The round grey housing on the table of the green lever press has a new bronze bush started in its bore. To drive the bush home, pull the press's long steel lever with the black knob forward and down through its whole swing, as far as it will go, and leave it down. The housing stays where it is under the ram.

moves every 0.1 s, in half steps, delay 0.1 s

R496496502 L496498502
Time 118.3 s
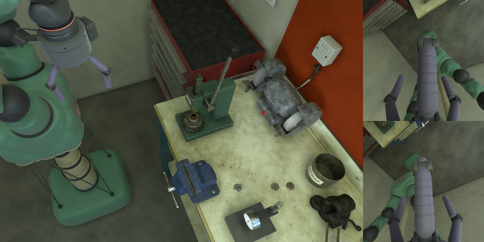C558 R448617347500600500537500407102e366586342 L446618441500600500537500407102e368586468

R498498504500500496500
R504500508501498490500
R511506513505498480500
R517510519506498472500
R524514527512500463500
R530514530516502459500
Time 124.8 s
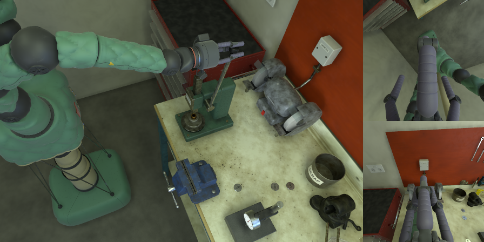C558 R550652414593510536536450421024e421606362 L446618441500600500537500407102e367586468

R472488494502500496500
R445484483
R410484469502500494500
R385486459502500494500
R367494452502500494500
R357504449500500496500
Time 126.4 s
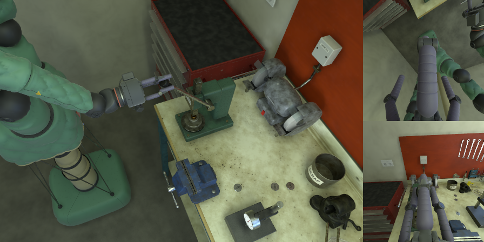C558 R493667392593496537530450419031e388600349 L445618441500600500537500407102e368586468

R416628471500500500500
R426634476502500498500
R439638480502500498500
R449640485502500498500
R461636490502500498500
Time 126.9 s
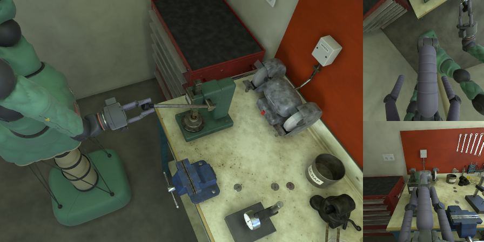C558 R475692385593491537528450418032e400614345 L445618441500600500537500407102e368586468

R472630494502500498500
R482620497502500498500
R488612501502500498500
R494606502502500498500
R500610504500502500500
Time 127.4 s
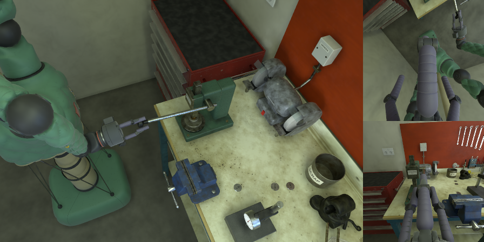C558 R469714383592488537527450417031e412638339 L446618441500600500537500407102e368586468

R504618506500502500500
R513618509500500500500
R519616511500500502500
R523612515
R527602514498500504500
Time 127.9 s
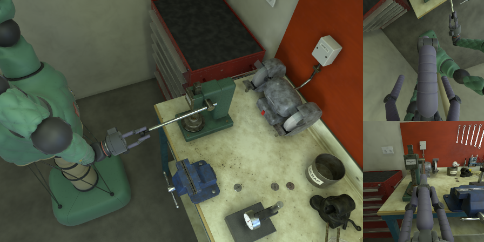C558 R469733383591482536523451416031e418661337 L445618441500600500537500407102e368586468

R529592516
R527580516
R527568514
R525558514498500504500
R521548513
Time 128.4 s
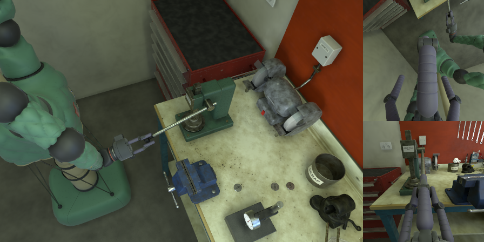C558 R473748384591481536522451416031e422676339 L445618441500600500537500407102e368587468

R517536511
R513526509
hold
hold
hold
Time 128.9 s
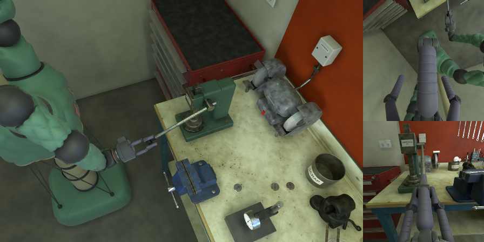C558 R475752385591480535522451416030e423680340 L445618441500600500537500407102e368587468

R508514507
R508516507
R511520509
R513522509
R513524509
R515526511
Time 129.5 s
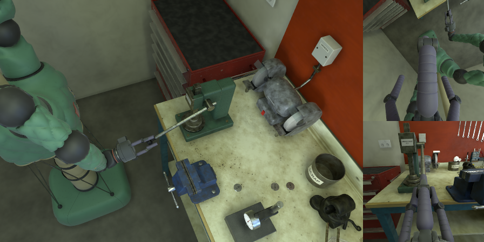C558 R475753385591480535522451416030e423681340 L445618441500600500537500407102e368586468

R502500502500500500500
R500500504498500504500
hold
hold
hold
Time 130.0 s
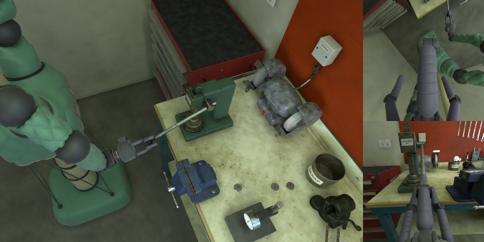C558 R475753385592481535522451416030e422681340 L446618441500600500537500407102e368587468

hold
R498502504498498504540
R496502504498498504540
R490506501498498502540
R482510497500498502540
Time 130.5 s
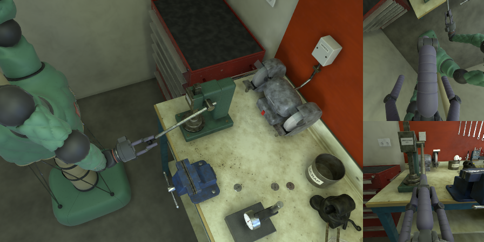C558 R475753385592482536523451416030e422680340 L446618441500600500537500407102e368586468

R461518488500500500540
R441520478500500500540
R414520467500500500532
R395514460
R389502459
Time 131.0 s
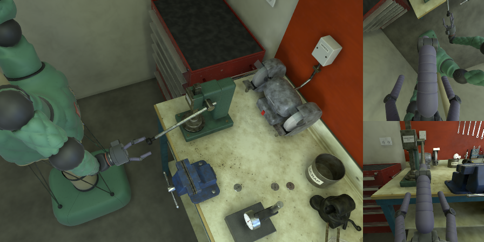C558 R466757381592483536524451416085e418683336 L446618441500600500537500407102e368586468

R393488462e428504438
R414480469e442496443
R435478478e457494453
R459484486
hold
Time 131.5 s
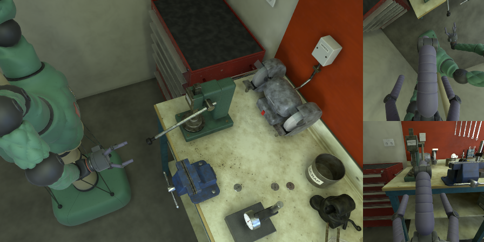C558 R448755375592483536524451416090e405684324 L445618441500600500537500407102e368586468

hold
hold
hold
hold
hold
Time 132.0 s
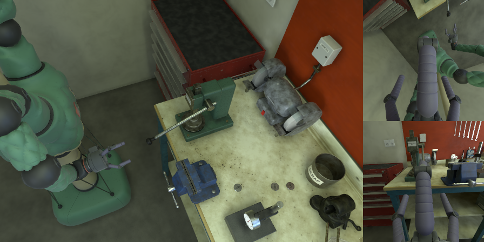C558 R447754374592483536524451416090e403684322 L446618441500600500537500407102e368586468

hold
hold
hold
hold
hold
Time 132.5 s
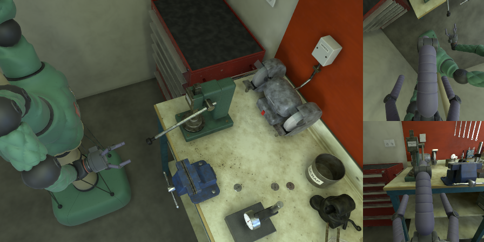C558 R447754374592483536524451416090e403684322 L446618441500600500537500407102e368586468

done
